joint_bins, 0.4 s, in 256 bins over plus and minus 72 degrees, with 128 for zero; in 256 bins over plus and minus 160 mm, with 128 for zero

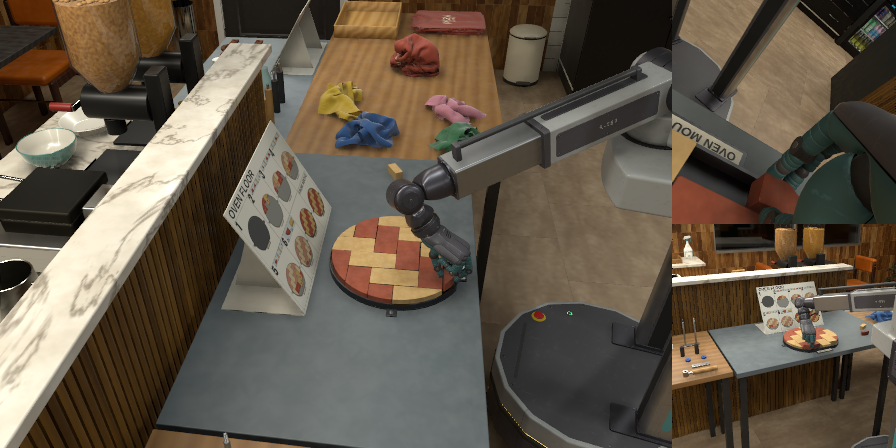R joints -41 77 185 22 -106 -143, 430 401 844, 0 0 -100, -100 -7 0, 19, tips 14 30 121, 24 63 123, 7 64 122, -8 28 64, -17 31 56. Torso joints 700. Base. Camera 280 1451 1745, 30 -75 -59, -93 -36 -2

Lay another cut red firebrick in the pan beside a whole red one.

128 128 128 128 128 128 57 125 111 134 130 137 130 129 136 131 128 128 128 128 128 128 128 128 128 128
